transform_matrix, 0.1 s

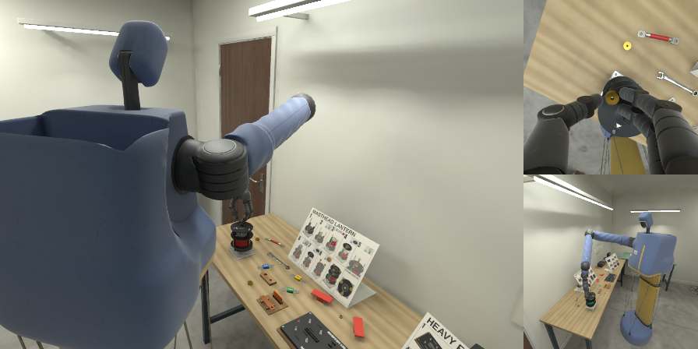R 783 -77 1036, 1 1 -100, -31 -95 -1, 26, tips 0 -25 177, 15 23 178, -15 23 178. Base. Camera -627 -501 1780, 92 21 -32, 23 -97 3
matrix: 0.952 -0.305 0.008 0.783 -0.305 -0.952 0.005 -0.077 0.006 -0.008 -1.000 1.036; gripper: 0.026; thumb: 0.000 -0.025 0.177; index: 0.015 0.023 0.178; middle: -0.015 0.023 0.178
base: 0.000 0.000 0.000

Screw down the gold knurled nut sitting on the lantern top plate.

matrix: 0.988 0.152 0.006 0.782 0.152 -0.988 0.001 -0.077 0.006 0.000 -1.000 1.034; gripper: 0.019; thumb: 0.000 -0.020 0.177; index: 0.015 0.018 0.178; middle: -0.015 0.017 0.178
